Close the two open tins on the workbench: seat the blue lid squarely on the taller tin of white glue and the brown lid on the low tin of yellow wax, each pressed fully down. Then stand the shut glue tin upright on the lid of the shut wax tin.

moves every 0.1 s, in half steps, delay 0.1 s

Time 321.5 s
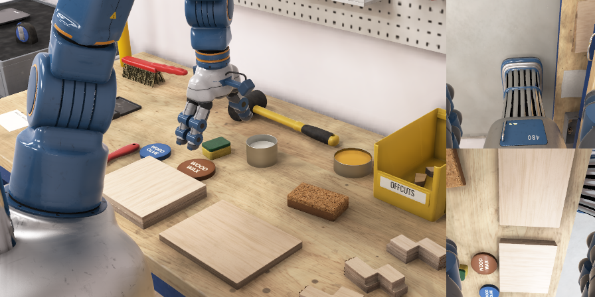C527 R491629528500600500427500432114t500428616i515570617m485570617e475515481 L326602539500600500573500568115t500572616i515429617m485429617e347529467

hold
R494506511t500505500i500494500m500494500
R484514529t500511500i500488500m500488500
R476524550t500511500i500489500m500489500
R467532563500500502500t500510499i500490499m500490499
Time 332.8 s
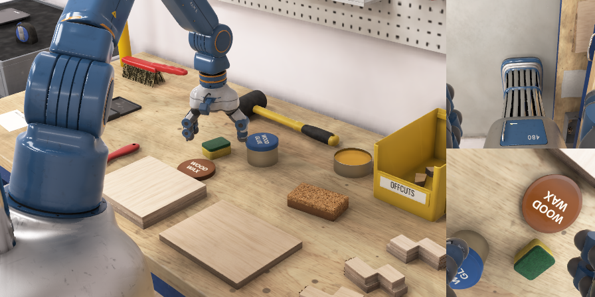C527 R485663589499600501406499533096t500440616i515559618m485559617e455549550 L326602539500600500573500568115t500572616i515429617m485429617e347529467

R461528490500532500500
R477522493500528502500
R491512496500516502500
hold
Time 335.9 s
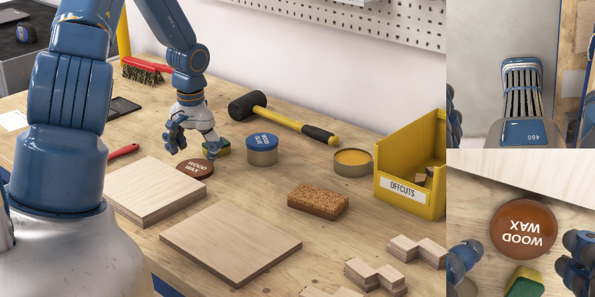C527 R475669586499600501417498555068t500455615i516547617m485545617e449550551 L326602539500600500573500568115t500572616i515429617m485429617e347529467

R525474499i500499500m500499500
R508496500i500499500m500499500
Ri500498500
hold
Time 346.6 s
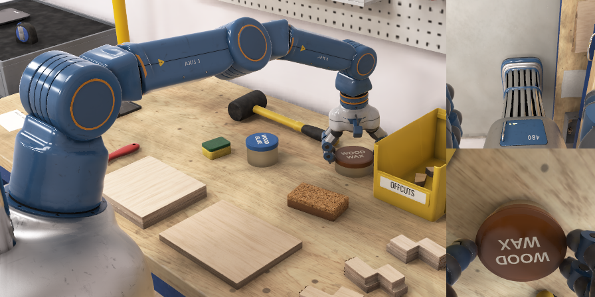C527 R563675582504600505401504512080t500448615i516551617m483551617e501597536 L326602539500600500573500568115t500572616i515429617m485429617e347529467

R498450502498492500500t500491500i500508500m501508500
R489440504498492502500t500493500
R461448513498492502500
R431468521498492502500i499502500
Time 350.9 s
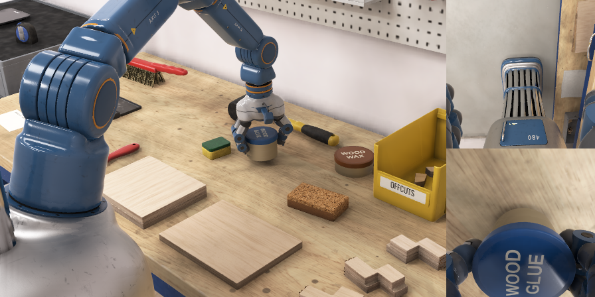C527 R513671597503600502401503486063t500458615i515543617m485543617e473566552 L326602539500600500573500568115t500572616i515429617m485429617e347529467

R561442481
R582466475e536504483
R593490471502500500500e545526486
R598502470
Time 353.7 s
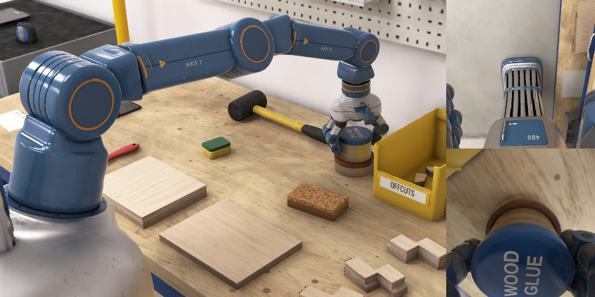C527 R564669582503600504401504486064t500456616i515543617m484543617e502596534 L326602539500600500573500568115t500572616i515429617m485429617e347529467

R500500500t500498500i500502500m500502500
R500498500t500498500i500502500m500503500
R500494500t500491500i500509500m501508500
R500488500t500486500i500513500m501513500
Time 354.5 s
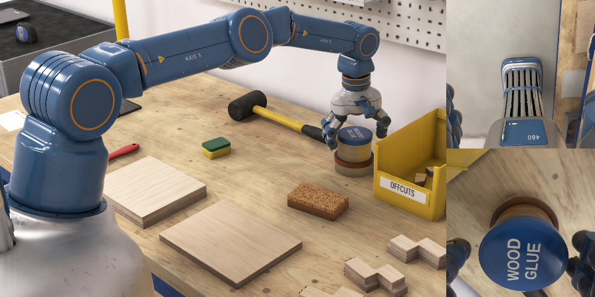C527 R564664582504600503401504486092t500442616i515557617m485557617e502591535 L326602539500600500573500568115t500572616i515429617m485429617e347529467

R490422488m500501500
R476418479
R463432468
R454450463e455400499
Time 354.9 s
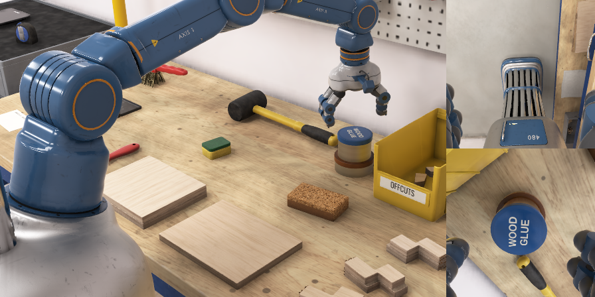C527 R561648580504600504401504486095t500440616i515558617m485558617e498572537 L327602539500600500573500568115t500572616i515429617m485429617e347529467

R460468466
R470478474
R484490487
hold
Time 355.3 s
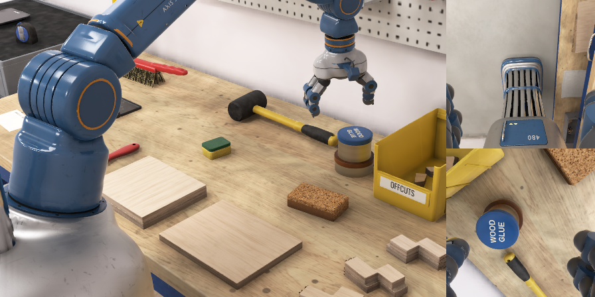C527 R553640573504600504401504486095t500441616i515558617m485558617e490554535 L326602539500600500573500568115t500572616i515429617m485429617e347529467

hold
hold
hold
R500498498
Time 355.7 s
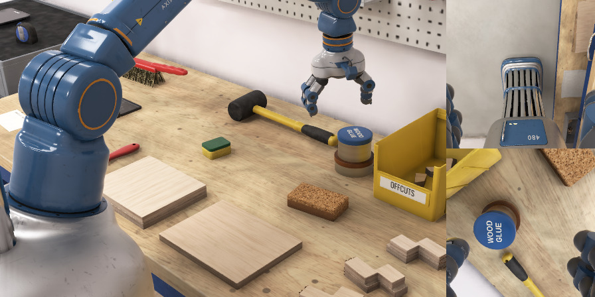C527 R552640572504600503401504486095t500441616i515558617m485558617e489554535 L326602539500600500573500568115t500572616i515429617m485429617e347529467

hold
hold
hold
hold
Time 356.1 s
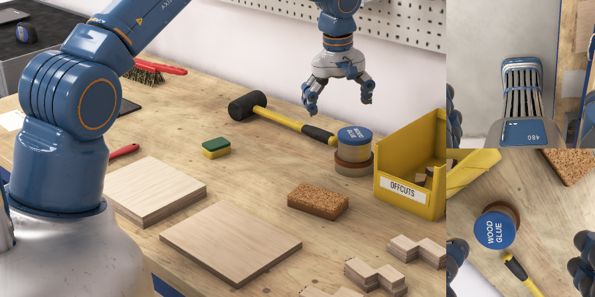C527 R552639572504600503401504486095t500441616i515558617m485558617e489554535 L326602539500600500573500568115t500572616i515429617m485429617e347529467

hold
hold
hold
hold
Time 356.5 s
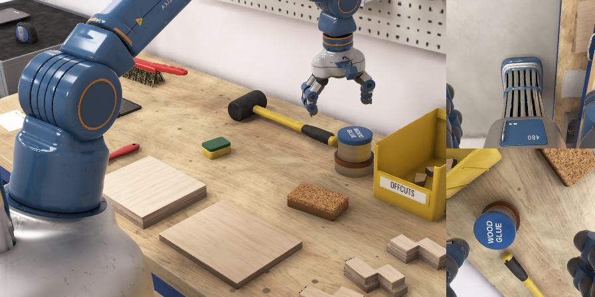C527 R552639572504600503401504486095t500441616i515558617m485558617e489554535 L326602539500600500573500568115t500572616i515429617m485429617e347529467

done
